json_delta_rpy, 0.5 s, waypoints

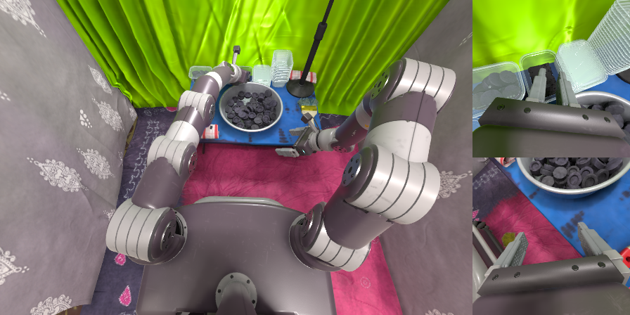R 423 -178 59, 39 56 -73, 83 -55 2, 94. L 781 -14 64, 70 -36 -62, -47 -89 0, 23. Camera 5 2 739, 45 2 -89, 3 -100 0

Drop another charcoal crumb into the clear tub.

{"right": {"position": {"x": 0.0, "y": 0.2, "z": 0.1}, "rotation": {"roll": 0.0, "pitch": -0.1, "yaw": 0.0}}, "left": {"position": {"x": -50.2, "y": 25.0, "z": 36.5}, "rotation": {"roll": 2.6, "pitch": 6.1, "yaw": 1.8}}}
